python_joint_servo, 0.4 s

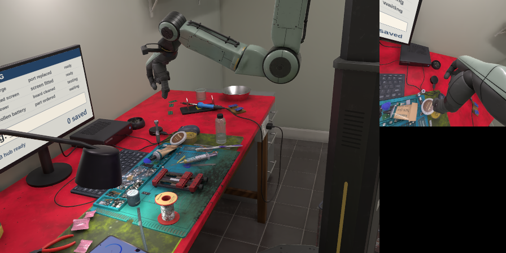R joints -18 -1 116 -23 -87 37, 537 82 970, -1 0 -100, 92 -40 -1, 40, tips 20 13 146, 21 91 134, 8 52 90, -13 48 80. Torso joints 782. Base. Camera -297 927 1335, 59 -70 -40, -78 -61 -8
arm.servo_j([-0.320, -0.015, 2.028, -0.408, -1.513, 0.648])
arm.gripper.move(0.040)
arm.move_thumb(0.020, 0.013, 0.146)
arm.move_index(0.021, 0.091, 0.134)
arm.move_middle(0.008, 0.052, 0.090)
arm.move_ring(-0.013, 0.048, 0.080)
torso.move(0.782)
base.move(0.000, 0.000, 0.000)

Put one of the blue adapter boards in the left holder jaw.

arm.servo_j([-0.156, -0.070, 1.966, -0.471, -1.462, 0.795])
arm.gripper.move(0.030)
arm.move_thumb(0.020, 0.018, 0.138)
arm.move_index(0.022, 0.090, 0.130)
arm.move_middle(0.008, 0.053, 0.090)
arm.move_ring(-0.013, 0.048, 0.079)
